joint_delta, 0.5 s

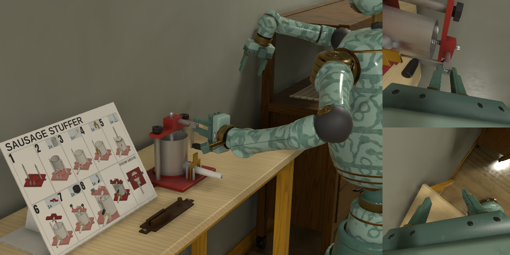R joints 93 16 -72 65 -142 104 42, 651 -94 208, 32 11 -94, -43 -87 -25, 71. L joints 110 131 -133 125 -117 -24 101, 360 487 176, 100 -9 0, 0 0 100, 19. Torso joints 333. Base. Camera -857 1685 727, 69 -66 -31, -69 -72 0

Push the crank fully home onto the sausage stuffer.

R500498500497500499499500 L506489498492506503497481 B500500500
